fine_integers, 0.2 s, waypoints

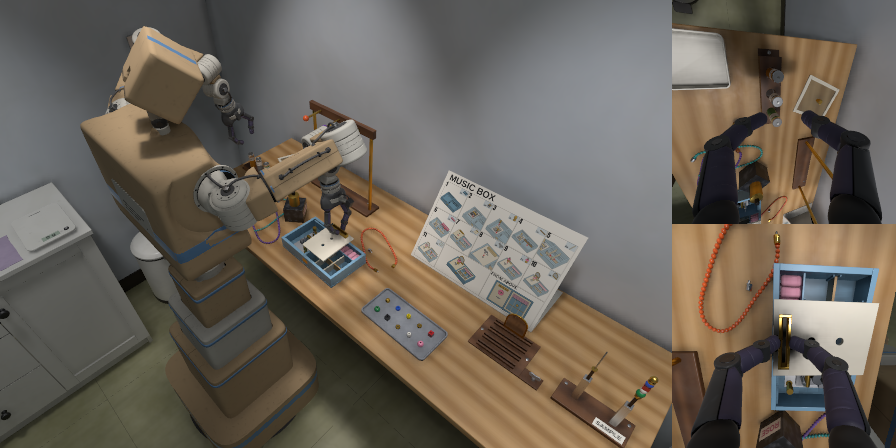R 373 -245 97, -1 -22 -98, -100 4 0, 7, tips 0 -12 145, 0 12 146. L 416 301 191, 32 1 -95, 94 9 32, 40, tips 0 29 146, 0 -28 146. Base. Camera -311 -986 1069, 49 54 -69, 72 -69 -4
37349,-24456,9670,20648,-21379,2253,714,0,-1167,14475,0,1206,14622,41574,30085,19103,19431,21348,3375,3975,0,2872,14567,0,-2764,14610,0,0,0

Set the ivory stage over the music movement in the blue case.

37237,-19899,10152,20637,-21381,2245,0,0,1144,13124,0,-2404,12308,41577,30141,19116,19432,21342,3380,3943,0,2795,14563,0,-2774,14604,0,-6,-1
